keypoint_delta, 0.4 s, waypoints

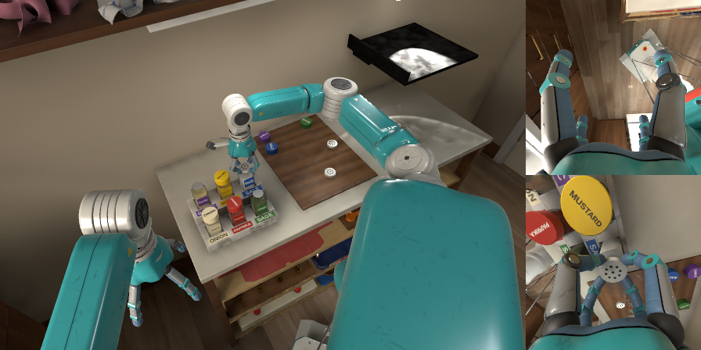R -94 746 699, -1 100 1, 57 0 82, 35, tips 0 -24 122, 23 0 122, 0 25 122, -26 0 122. L -213 571 254, 0 100 0, 36 0 93, 126, tips 0 73 123, 73 0 123, 0 -73 123, -73 0 123. Base. Camera 1659, -4 75 66, 100 5 0

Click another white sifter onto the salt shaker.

R498497500500501496506501504t500496500i503500500m500503500r497500500 L500500500 B500500500
